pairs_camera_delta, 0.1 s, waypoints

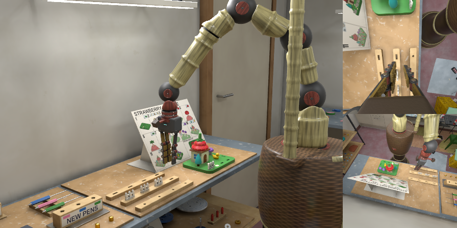R -4 183 1593, 2 97 23, 78 13 -62, 22. Base. Camera 645, -1 -98 -21

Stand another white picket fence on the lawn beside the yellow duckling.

position x=-42 y=+30 z=-30 rotation rx=-0.4 ry=-0.2 rz=+0.2 | base forward=+0 left=-1 turn_left=+0.0
